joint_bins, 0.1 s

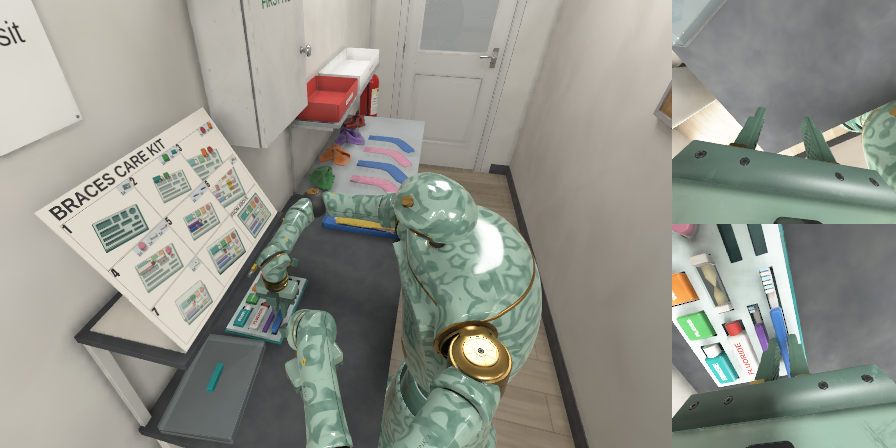R joints 97 32 -86 104 -133 111 -36, 509 -115 42, -1 0 -100, -95 32 1, 13. L joints 99 47 -73 130 140 -126 66, 409 170 124, -2 -2 -100, -88 -47 2, 50. Torso joints 192. Base. Camera 400 583 887, -6 -80 -60, -100 7 0

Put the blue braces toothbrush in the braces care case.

128 128 128 128 128 128 128 25 128 128 128 128 128 128 128 116 128 128 128 128
